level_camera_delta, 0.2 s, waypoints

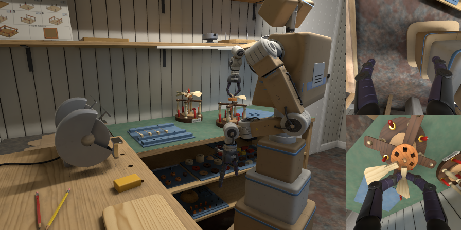R 427 271 1646, -2 100 7, -97 -4 22, 6, tips 0 -10 145, 0 12 146. L 256 559 986, 0 100 0, 69 0 73, 126, tips 0 75 146, 0 -74 147. Base. Camera 1263, 0 24 97, 100 1 0

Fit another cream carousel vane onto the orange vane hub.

R500500500500499500494t500505498i500491497 L500500500500500500500 B500500500
